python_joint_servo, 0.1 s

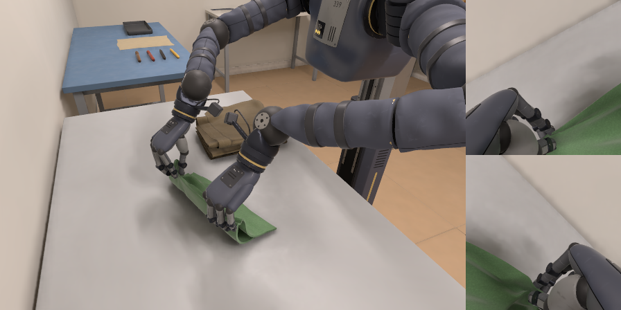R joints 70 3 -91 74 43 -59 61, 570 125 72, -6 5 -100, 92 38 -4, 3, tips 20 33 125, 21 51 126, 6 51 127, -13 47 122, -28 49 109. L joints 69 68 -97 117 32 -63 92, 494 312 73, 0 -7 -100, -92 -38 3, 2, tips 15 -32 125, 22 -49 125, 7 -49 126, -13 -47 122, -28 -49 109. Torso joints 732. Base. Camera 594 751 534, -22 -80 -56, -96 27 0
right.servo_j([1.216, 0.060, -1.594, 1.296, 0.750, -1.025, 1.065])
right.gripper.move(0.003)
right.move_thumb(0.020, 0.033, 0.125)
right.move_index(0.021, 0.051, 0.126)
right.move_middle(0.006, 0.051, 0.127)
right.move_ring(-0.013, 0.047, 0.122)
right.move_little(-0.028, 0.049, 0.109)
left.servo_j([1.200, 1.178, -1.687, 2.042, 0.561, -1.100, 1.613])
left.gripper.move(0.002)
left.move_thumb(0.015, -0.032, 0.125)
left.move_index(0.022, -0.049, 0.125)
left.move_middle(0.007, -0.049, 0.126)
left.move_ring(-0.013, -0.047, 0.122)
left.move_little(-0.028, -0.049, 0.109)
torso.move(0.732)
base.move(0.000, 0.000, 0.000)

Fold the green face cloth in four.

right.servo_j([1.202, 0.003, -1.587, 1.156, 0.778, -0.967, 0.995])
right.gripper.move(0.000)
right.move_thumb(0.019, 0.067, 0.109)
right.move_index(0.019, 0.031, 0.117)
right.move_middle(0.004, 0.040, 0.120)
right.move_ring(-0.012, 0.047, 0.121)
right.move_little(-0.028, 0.050, 0.109)
left.servo_j([1.191, 1.146, -1.681, 1.944, 0.592, -1.043, 1.571])
left.gripper.move(0.000)
left.move_thumb(0.019, -0.067, 0.110)
left.move_index(0.019, -0.030, 0.116)
left.move_middle(0.005, -0.039, 0.121)
